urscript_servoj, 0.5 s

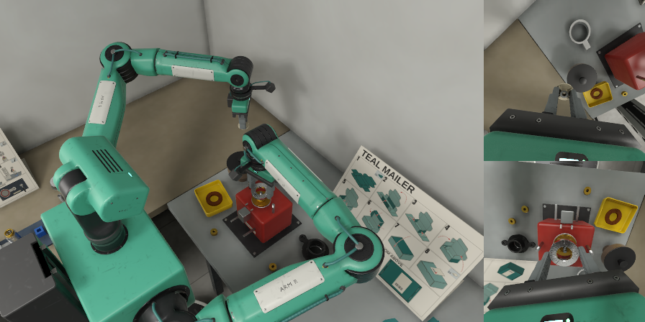R joints 101 17 -87 104 -78 94 -106, 487 23 190, -1 0 -100, -26 97 0, 56. L joints 120 45 -112 98 110 -87 3, 599 260 220, 1 0 -100, -70 -71 0, 22. Torso joints 589. Base. Camera 62 -536 1142, 36 55 -76, 80 -59 -5
servoj([1.7585, 0.2918, -1.5112, 1.8214, -1.3666, 1.6385, -1.8587]) # right
rq_move(124) # right
servoj([2.0900, 0.7878, -1.9500, 1.7027, 1.9170, -1.5242, 0.0597]) # left
rq_move(204) # left
set_torso([0.589])
set_base([0.000, 0.000, 0.0000])

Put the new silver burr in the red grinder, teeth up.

servoj([1.7355, 0.2914, -1.5313, 1.8275, -1.3988, 1.6151, -1.8599]) # right
rq_move(147) # right
servoj([2.0912, 0.7883, -1.9493, 1.7028, 1.9179, -1.5254, 0.0595]) # left
rq_move(215) # left
set_base([0.000, 0.000, 0.0002])
